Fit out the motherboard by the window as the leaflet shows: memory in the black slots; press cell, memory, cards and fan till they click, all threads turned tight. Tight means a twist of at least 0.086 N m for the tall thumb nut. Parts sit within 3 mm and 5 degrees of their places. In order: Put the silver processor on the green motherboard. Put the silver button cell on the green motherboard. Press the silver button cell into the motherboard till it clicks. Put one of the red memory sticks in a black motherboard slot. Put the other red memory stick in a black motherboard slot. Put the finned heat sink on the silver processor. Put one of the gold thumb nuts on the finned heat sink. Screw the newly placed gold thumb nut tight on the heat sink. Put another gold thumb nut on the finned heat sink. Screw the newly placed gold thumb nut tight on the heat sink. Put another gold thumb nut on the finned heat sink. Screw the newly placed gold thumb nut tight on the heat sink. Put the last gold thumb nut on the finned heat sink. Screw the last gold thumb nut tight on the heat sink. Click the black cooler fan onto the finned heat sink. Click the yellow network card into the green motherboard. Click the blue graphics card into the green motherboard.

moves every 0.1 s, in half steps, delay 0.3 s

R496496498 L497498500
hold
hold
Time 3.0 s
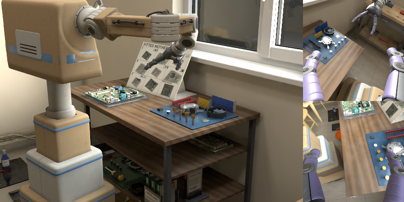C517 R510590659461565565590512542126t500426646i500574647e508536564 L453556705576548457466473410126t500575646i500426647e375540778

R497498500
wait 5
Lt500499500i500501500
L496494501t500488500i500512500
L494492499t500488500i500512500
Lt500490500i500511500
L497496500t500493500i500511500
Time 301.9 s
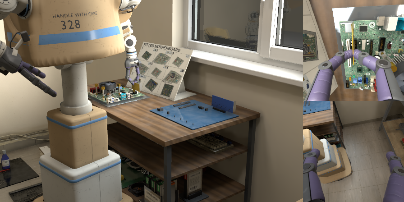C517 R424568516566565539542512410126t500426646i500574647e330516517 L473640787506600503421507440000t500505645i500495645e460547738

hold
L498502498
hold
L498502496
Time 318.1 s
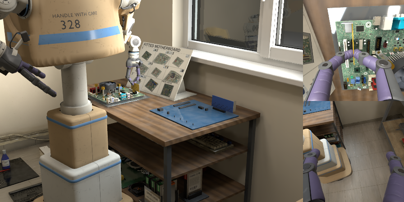C517 R424568516566565539542512410126t500426646i500574647e330516517 L473640787498600497420497440000t500506645i500495645e465551737

L500500500
hold
L500500498
hold
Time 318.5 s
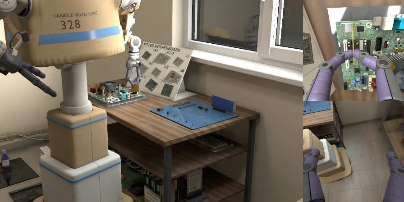C517 R424568516566565539542512410126t500426646i500574647e330516517 L473641787498600497420497440000t500506645i500495645e465551737

hold
hold
L500502500
L500504500
L502506500
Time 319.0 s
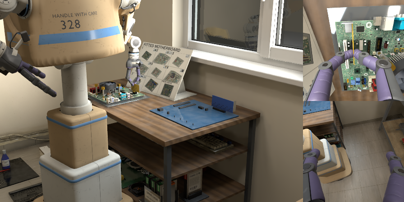C517 R424568516566565539542512410126t500426646i500574647e330516517 L473641787498600497420497440000t500506645i500495645e465551737

L502508500
L500508500
L500510498
L500514500
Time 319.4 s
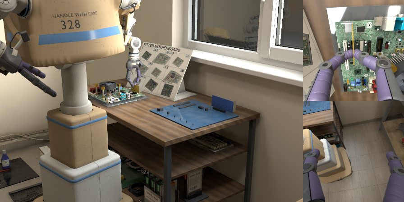C517 R424568515566565539542512410126t500426646i500574647e330516517 L473642787498600497420497440000t500506645i500495645e466551737

L500516500e506508498
L500516498t500470480i500540469e504510496
L500514498498500500500e502510494
L500508498e500506496
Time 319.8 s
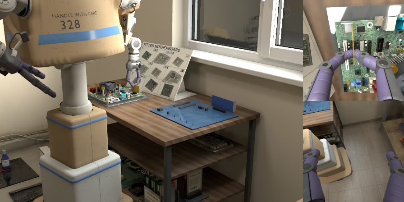C517 R424568515566565539542512410126t500426646i500574647e330516517 L473643787498600497420497440000t500506645i500495644e466551737

L500502500
L500494500
L500490498
L500490498
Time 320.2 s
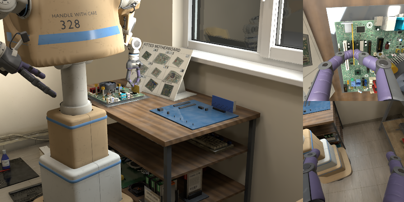C517 R424568515565565539542512410126t500426646i500574647e330516517 L473643787498600496420496440000t500506645i500495645e466551737

hold
hold
Lt500477486i500533478
Lt500492496i500513494
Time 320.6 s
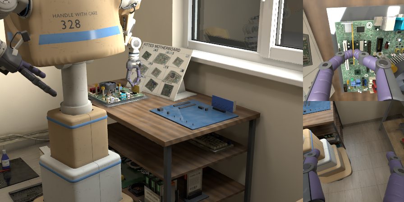C517 R424568516565565538542512410126t500426646i500574647e330516517 L473642787498600496420496440000t500506645i500495645e465552736

Lt500501500i500499500
Lt500503500i500497500
Lt500504499i500497499
Li500498499
L500498500
Lt500501500i500499500
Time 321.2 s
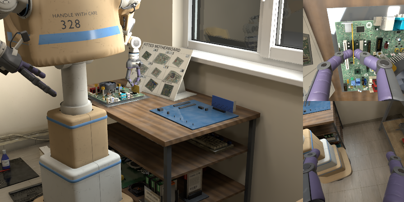C517 R424568516566565539542512410126t500426646i500574647e330516517 L473642787498600496420496440001t500509645i500492646e465552736

L500496500t500501501i500498501
L502488500t500502501i500497501
L502478500
L500468500
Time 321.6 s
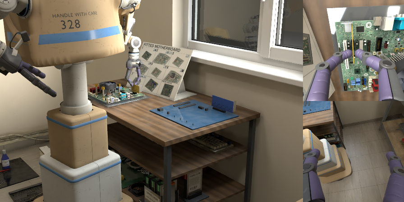C517 R424568516566565539542512410126t500426646i500574647e330516517 L473641787498600496420496440005t500512645i500490645e465552736

L500466500
L500476500500500500500
hold
hold
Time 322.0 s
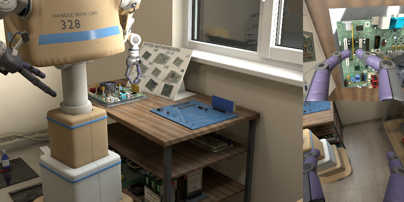C517 R424568516566565539542512410126t500426646i500574647e330516517 L473636787498600497420496440009t500513646i500488646e463551737

hold
L508498497504502502500t500507500i500493500
L516496495508504505500t500509500i500491500
L527496488515504509500
L537494483521506510500
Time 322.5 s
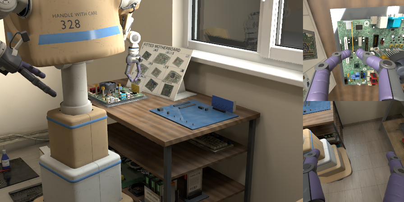C517 R424568516566565539542512410126t500426646i500574647e330516517 L473635787498600497420496440009t500513646i500487646e463552736

L552494476525510512500
L564494471527512514500
L579496464531514516500e525570434
L589496457529514514500e529566430
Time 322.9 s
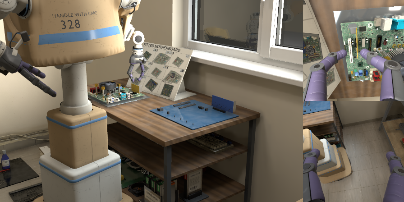C517 R424568516565565539542512410126t500426646i500574647e330516517 L479634785491599510418498443026t500522646i500479646e462563728

L596494450525514510500e526548444
L598494450521514506500
L596498448516512501500
L592498451512512497500
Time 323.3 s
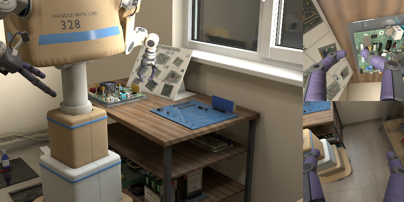C517 R424568515565565539541512410126t500426646i500574647e330516517 L496633777484593532413501451027t500522646i500479646e467575715

L594498449506510496500
L592496449502510494500
L590498447497508492500
L590498447495506492500
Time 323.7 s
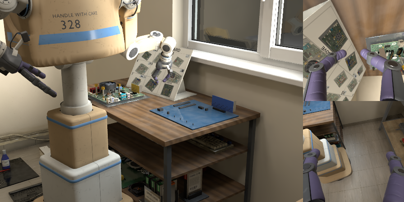C517 R424568515565565539542512410126t500426646i500574647e330516517 L516632766486589544409505460027t500522646i500479646e473578712

L590496445493504490500
L590496445491504489500
L588496443487502489500
L588496443485500489500
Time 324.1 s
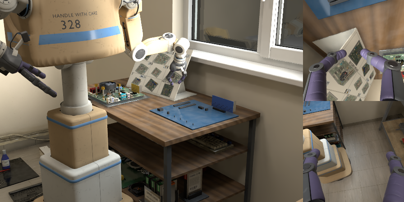C517 R424568515565565539542512410126t500426646i500574647e330516517 L536632755493590543407509464027t500522646i500479646e484579709

L588496441481498489500
L586498441479496490500e571482484
L584498441479492492500
L584498439477488494500
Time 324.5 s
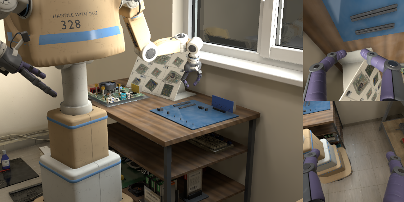C517 R424568515565565539542512410126t500426646i500574647e330516517 L552632744499593536407512464027t500522646i500479646e494578706

L583500437474484496500
L578500440472482498500
L564500447474482500500
L545502460478484500500
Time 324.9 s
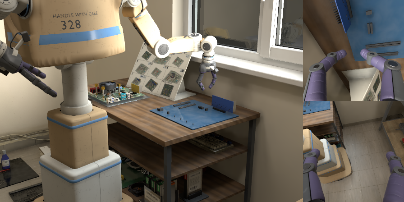C517 R424568515565565539541512410126t500426646i500574647e330516517 L571632730502598521410511457027t500522646i500479646e509573702

L526510476486488499500
L513516487492494499500
L504510496
L500502500
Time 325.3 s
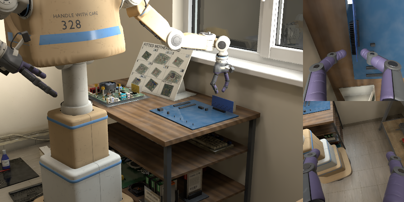C517 R424568515565565539542512410126t500426646i500574647e330515517 L584633719499600504417502444027t500522646i500479646e523563700

hold
hold
hold
hold
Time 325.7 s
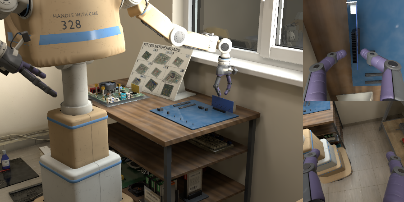C517 R424568515565565539542512410126t500426646i500574647e330515518 L587636717500600500418500442027t500522646i500479646e525560700

L496496500
L494496500
hold
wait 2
L496508502
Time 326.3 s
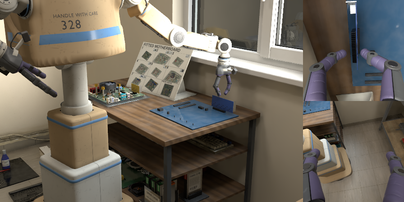C517 R424568515565565539542512410126t500426646i500574647e330515517 L586636717500600500418500442027t500522646i500479646e525561700

L496520502
L496526500
L498522500
L498518500
L498514500
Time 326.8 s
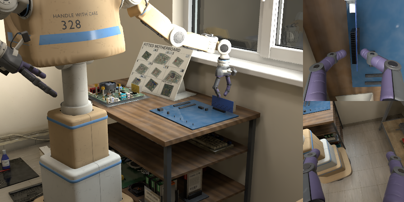C517 R424568515565565539542512410126t500426646i500574647e330515517 L586639717500600500418500442027t500522646i500479646e525560700

L498508500
hold
hold
hold
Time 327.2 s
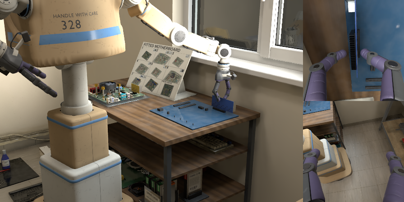C517 R424568515565565539542512410126t500426646i500574647e330515517 L586643717500600500418500442027t500522646i500479646e527559700

Lt500496500i500504500
hold
Lt500496500i500504500
Lt500496500i500504500
Lt500496500i500504500
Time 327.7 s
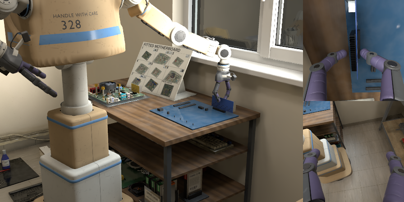C517 R424568515565565539542512410126t500426646i500574647e330515517 L586643717500600500418500442021t500519646i500481646e527559700

Lt500496500i500504500
Lt500496500i500504500
Lt500501500i500504500
Li500504500
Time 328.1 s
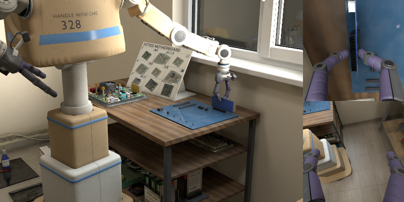C517 R424568515565565539542512410126t500426646i500574647e330515517 L586643717500600500418500442013t500515646i500486646e527559700

Lt500493498i500508497
Lt500479491i500525487
Lt500469482i500538473
Lt500468480i500542469
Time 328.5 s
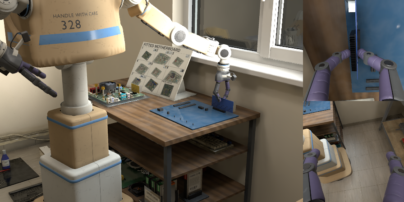C517 R424568515565565539542512410126t500426646i500574647e330515517 L586643717500600500418500442010t500515646i500489646e527559700

L498496502i500542468
L498494502
L498488502
L500482502
L500476500
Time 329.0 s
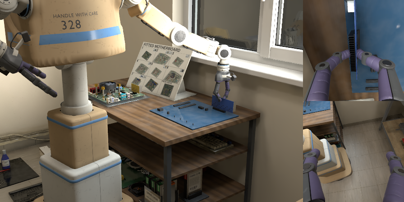C517 R424568515565565539542512410126t500426646i500574647e330515517 L585643717500600500418500442006t500511645i500489646e526559700

L498474500
L498468500
L496466500
L496474500
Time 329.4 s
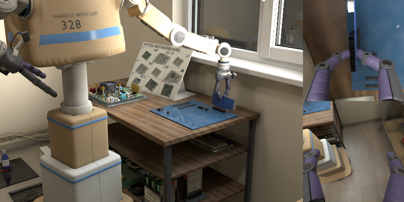C517 R424568515565565539542512410126t500426646i500574647e330515517 L586639717500600500418500442006t500511645i500489646e525561700

hold
hold
hold
L494490500502498496500
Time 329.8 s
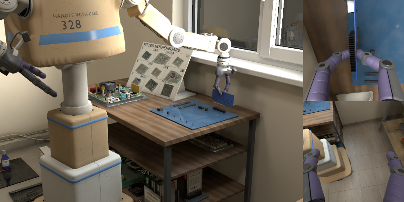C517 R424568515565565539542512410126t500426646i500574647e330515517 L586635717500600500418500442006t500511645i500489646e524562700

L486482501503496492500
L472474504509492485500e451552486
L462468507512490479500
L449462512516488475500
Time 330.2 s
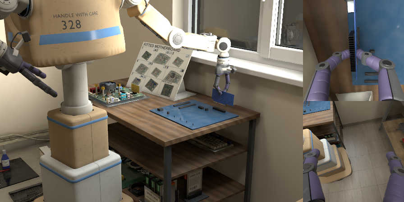C517 R424568515565565539542512410126t500426646i500574647e330515517 L585634717502600501419502442006t500511645i500489646e523563700

L437458517520488472500
L423460522524488472500
L414462527526490474500
L404468534529496480500
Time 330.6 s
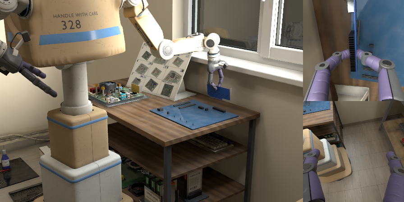C517 R424568515565565539541512410126t500426646i500574647e330516517 L576626720520597514426524437005t500511645i500489646e506579692

L399472538529502486500
L397480542530508496500
L399484544528512504500
L399488548527516510500
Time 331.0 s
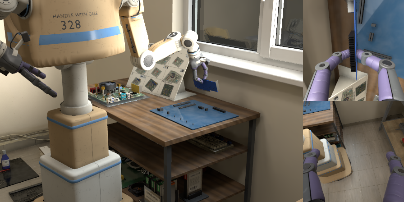C517 R424568515565565539542512410126t500426646i500574647e330516517 L557619727534588534434548442005t500511645i500489646e482587688

L401492548523518516500
L400496552522520522500e417468537
L406498551520522525500e418456551
L408498553518522527500e422450548
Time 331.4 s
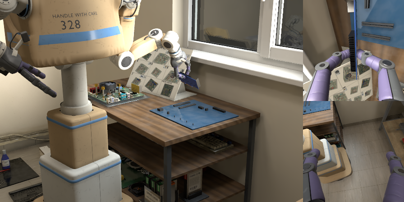C517 R424568515565565539542512410126t500426646i500574647e330516517 L535616737534582547426554460005t500511645i500489646e459584695

L406500553514520529500e423444540
L404500556512518531500t500470482i500543468e428440534
L406500557508516529500e436442525
L405502562504514528500
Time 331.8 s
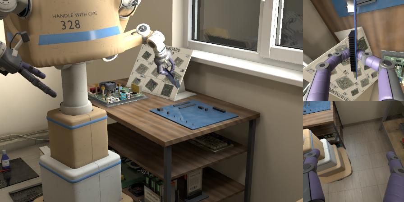C517 R424568515565565539542512410126t500426646i500574647e330516517 L515616748526581553412542479005t500511645i500489646e442573705

L406502561498510526500
L409506563492502523500
L411510565485496517500
L417514565479488510500
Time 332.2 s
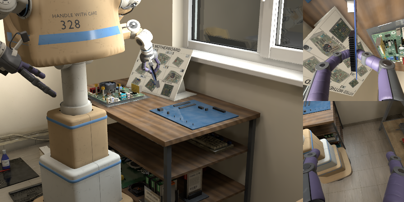C517 R424568515566565539542512410126t500426646i500574647e330516517 L495616760515583554403524490005t500511645i500489646e430561709

L421516562474482504500
L430520558470476500500
L444522549470474496500
L455524542471472494500
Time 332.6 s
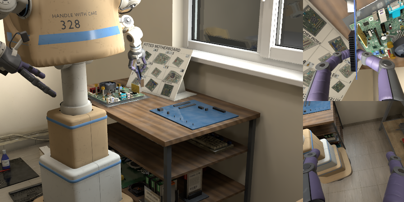C517 R424568515566565539542512410126t500426646i500574647e330516517 L476620773505591542403514481005t500511645i500489646e428552716

L463526535473472494500
L468526533473472492500
L472528528475474490500
L476528524477476492500
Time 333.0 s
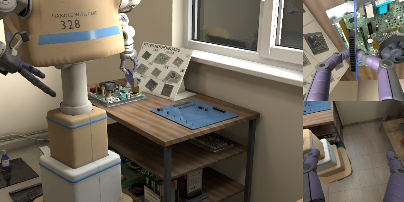C517 R424568515566565539542512410126t500426646i500574647e330516517 L466625782503597522409512460005t500511645i500489646e434547725

L479526520481478493500
L487526513488484497500
L492528505
L498518502
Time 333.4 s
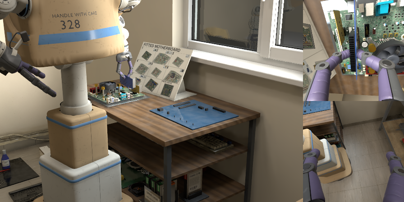C517 R424568516566565539542512410126t500426646i500574647e330516517 L461631787507600506418509443005t500511645i500489646e446544735

L498506500
hold
hold
hold
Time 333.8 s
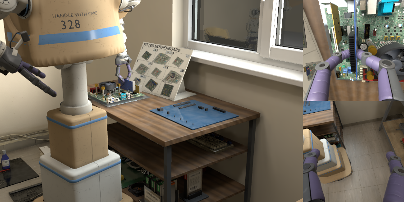C517 R424568516566565539542512410126t500426646i500574647e330516517 L460636788507600504420508440005t500511645i500489646e452544737

hold
L504498500
L506498500
L506498500
hold
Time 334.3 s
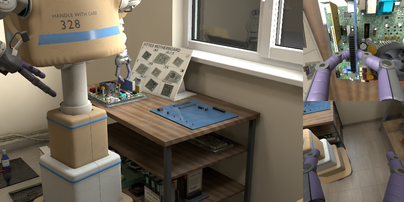C517 R424568516566565539542512410126t500426646i500574647e330516517 L460636788507600504420508440005t500511645i500489646e451544737

hold
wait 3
L500502500
L500504500
L502506498
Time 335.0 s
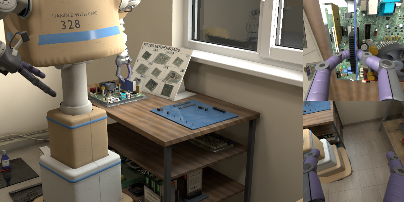C517 R424568516566565539542512410126t500426646i500574647e330516517 L461636788507600504420508440005t500511645i500489646e452544737

L502504498
L500502500t500471483i500543467
hold
hold
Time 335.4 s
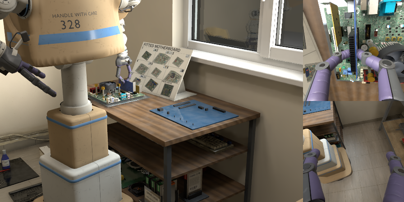C517 R424568516566565539542512410126t500426646i500574647e330516517 L461637788507600504420508440005t500511645i500489646e453545737

hold
L502498498
L502500498
L502502498
L500502500
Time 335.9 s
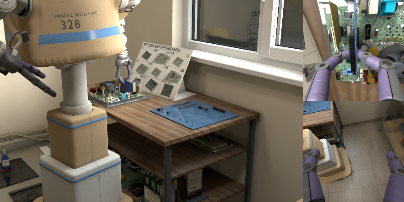C517 R424568516566565539542512410126t500426646i500574647e330516517 L461638788507600504420508440005t500511645i500489646e453545737

L500502500
L502502500
hold
hold
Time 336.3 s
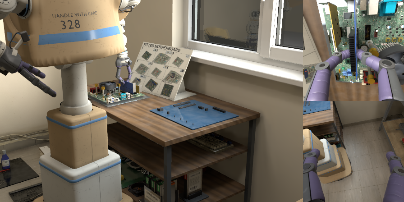C517 R424568516566565539542512410126t500426646i500574647e330516517 L461638788507600504420508440005t500511645i500489646e454545737

hold
L500502500
L500504500
L502506500
L502506500
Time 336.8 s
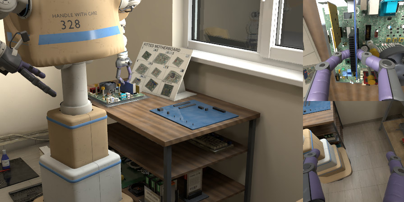C517 R424568516566565539542512410126t500426646i500574647e330516517 L461639788507600504420508440005t500511645i500489646e455545738

L502508500
L502512500e541502513
L502516500e545502509
L502516500e532506503
